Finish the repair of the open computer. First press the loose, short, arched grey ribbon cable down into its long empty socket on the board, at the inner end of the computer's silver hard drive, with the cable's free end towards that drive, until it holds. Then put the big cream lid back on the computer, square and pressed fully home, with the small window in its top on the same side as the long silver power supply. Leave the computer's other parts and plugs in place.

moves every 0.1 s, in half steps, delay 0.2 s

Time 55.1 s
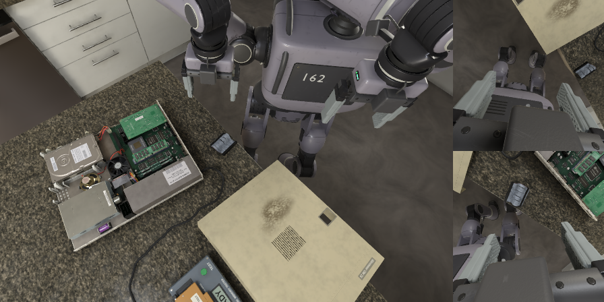C564 R491616342500600500400500509094e451576400 L563597314500600500400500509094e629557339

hold
R500504500 L500504500
R500516500e500516500 L500516500e500516500
R500530500e500532500 L500530500e500532500
R500542500e500542500 L500544500e500542500
R500552500e497546499 L500552500e503544497
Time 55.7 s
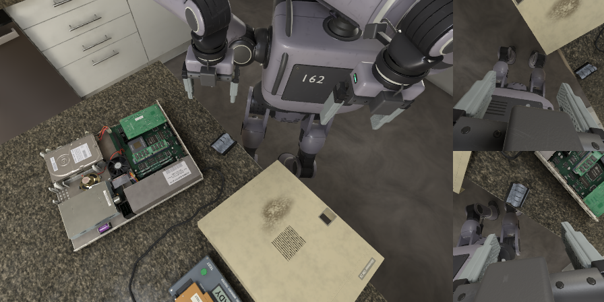C564 R491620342500600500400500509094e450579400 L563600314500600500400500509094e629560339

R500550500e497546499 L500548500e501544497
R500544500e500542500 L500542500e500542500
R500540500e500540500 L500540500e500542500
R500540500e500540500 L500542500e500540500
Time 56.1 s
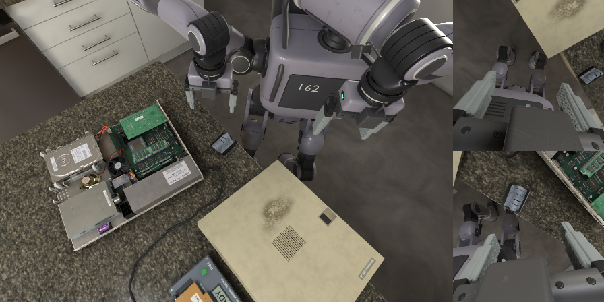C564 R491631342500600500400500509094e450589400 L563611314500600500400500509094e629570338

R500542500e500542500 L500542500e500540500
R500540500e500540500 L500538500e500540500
R500538500e500540500 L500538500e500540500
R500534500e503538501 L500536500e499540503
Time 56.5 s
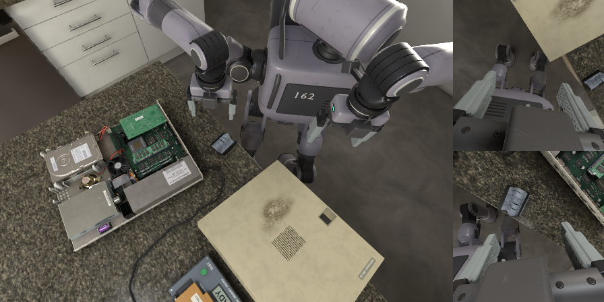C564 R491639342500600500400500509094e450596400 L563619314500600500400500509094e629576338

R500524500e505532502 L500526500e495536504
R500510500
hold
hold
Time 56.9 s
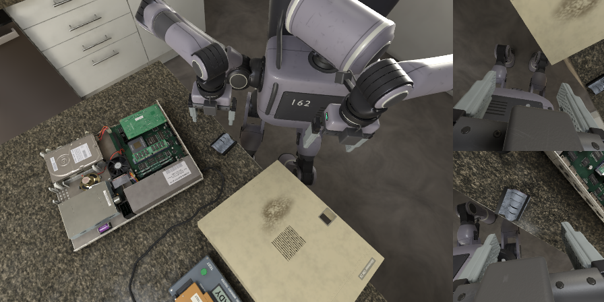C564 R491645342500600500400500509094e451605400 L563625314500600500400500509094e629586339

hold
hold
R503500497498520494460
R508500492495542489460
R509502490493556483460
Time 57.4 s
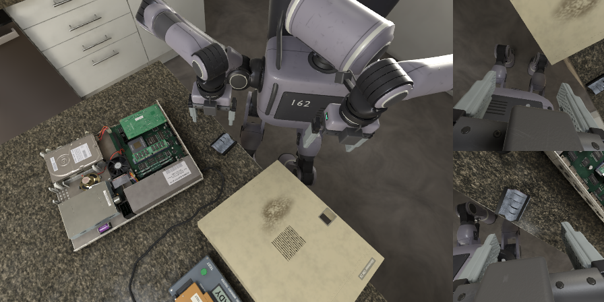C564 R491645342500600500401500510094e451604400 L563625314500600500400500509094e629585339

R510508487492564482500
R510532487493562483500
R508556488495550487474
R503564492496532491500
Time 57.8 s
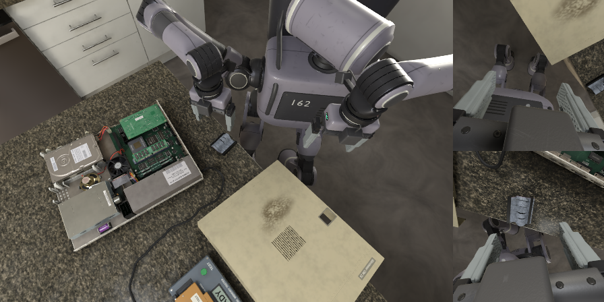C564 R493646340511599492415513551058e449607404 L563625314500600500400500509094e629585339

R501556497e486528504
R500534500498504501500
hold
R500500500500500500500
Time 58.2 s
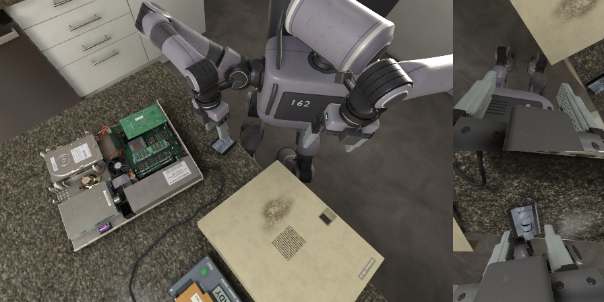C564 R494659339514598488427519566047e446613405 L563625314500600500400500509094e629586339

hold
hold
hold
R506520498500500500497
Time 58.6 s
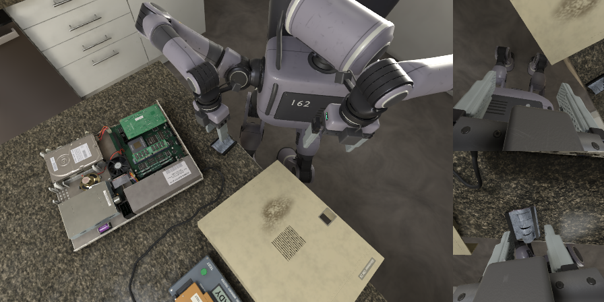C564 R494659338514598487427519566047e446613405 L563625314500600500400500509094e629586339

R509542496
R508548494500498500500
R506542493
R504538494
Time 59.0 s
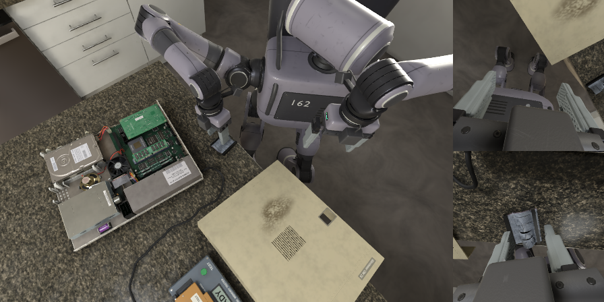C564 R496666338514598487427519566047e445614403 L563625314500600500400500509094e629586339

R505536496
R503522497
R501518497500500500460
R501516497499500498460
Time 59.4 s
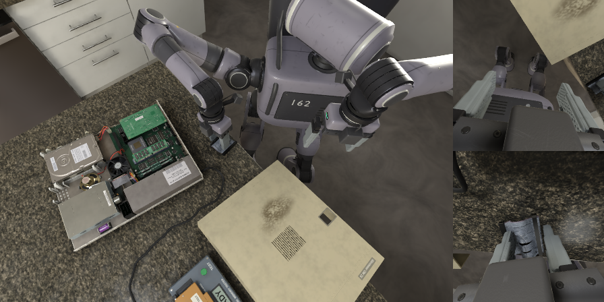C564 R496671337514598487427519565044e445615401 L563625314500600499400500509094e629585339

R502516499501500497490
R504516498501500497490
R504516498502500499490
R502516499
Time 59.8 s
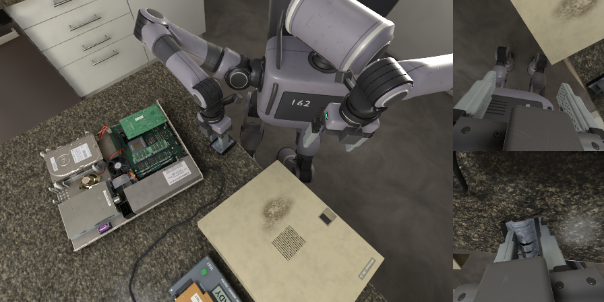C564 R496671337514598486427519565036e445615401 L563625314500600499400500509094e629586339

hold
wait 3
R500504500
R499490503
R493468505504502498500
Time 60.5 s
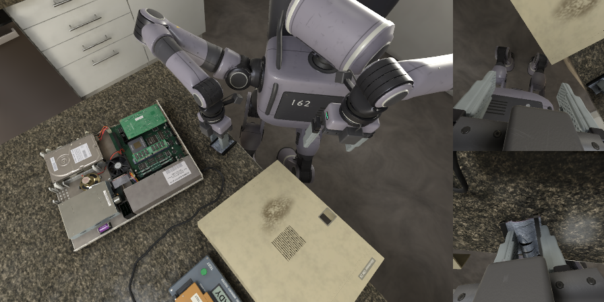C564 R496671337514598486427520565036e445615401 L563625314500600499400500509094e629586339

R488446507502506499500
R477420503500514500500e519472524
R467402499500524500500
R448402496500538500500
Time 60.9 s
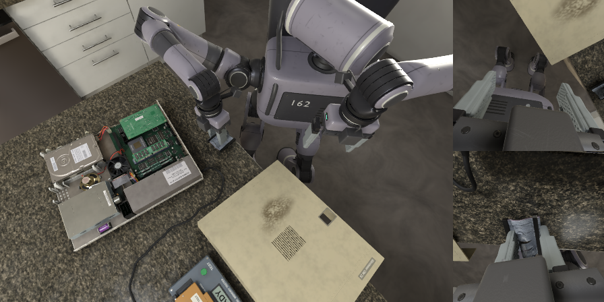C564 R494662338514598487429520568034e445615403 L563625314500600500400500509094e629586339

R428416494500550500500
R406444494500560500500
R393472493501566502500e514492527
R386490492501570502500e514490522
